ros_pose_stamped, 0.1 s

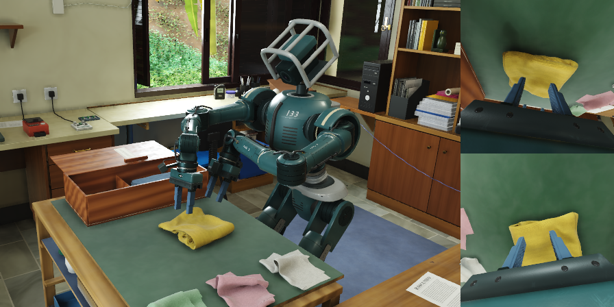R 570 63 119, 16 11 -98, 17 -98 -9, 49. L 432 30 115, 46 9 -88, -12 99 4, 47. Base. Camera 1239 1235 764, -55 -77 -32, -82 58 3
right_pose: {position: {x: 0.5705, y: 0.0635, z: 0.1190}, orientation: {x: -0.992, y: -0.080, z: -0.084, w: 0.051}}
right_gripper: {position: 0.0488}
left_pose: {position: {x: 0.4318, y: 0.0303, z: 0.1148}, orientation: {x: -0.055, y: 0.968, z: 0.035, w: 0.241}}
left_gripper: {position: 0.0474}
base: {forward: 0.0000, left: 0.0000, turn_left: 0.000}

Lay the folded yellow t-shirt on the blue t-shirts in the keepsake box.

right_pose: {position: {x: 0.5665, y: 0.0893, z: 0.1229}, orientation: {x: -0.990, y: -0.068, z: -0.115, w: 0.047}}
left_pose: {position: {x: 0.4263, y: 0.0608, z: 0.1179}, orientation: {x: -0.053, y: 0.970, z: 0.022, w: 0.235}}
